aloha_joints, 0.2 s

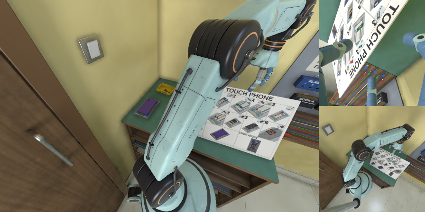R joints 151 34 66 6 90 -32, -487 -283 303, 0 0 -100, -50 -87 0, 91, tips 0 -41 147, 52 30 147, -51 30 147. Torso joints 143. Base. Head -97 43. Camera -26 128 599, -9 -73 -68, -99 13 0
[2.638, 0.590, 1.154, 0.097, 1.576, -0.557, 0.64, 0.000, -0.041, 0.147, 0.052, 0.030, 0.147, -0.051, 0.030, 0.147, 0.143, 0.000, 0.000, 0.000, -1.698, 0.748]

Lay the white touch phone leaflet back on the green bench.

[2.635, 0.588, 1.164, 0.095, 1.566, -0.557, 0.64, 0.000, -0.040, 0.147, 0.051, 0.030, 0.147, -0.051, 0.030, 0.147, 0.143, 0.000, 0.000, 0.000, -1.697, 0.748]
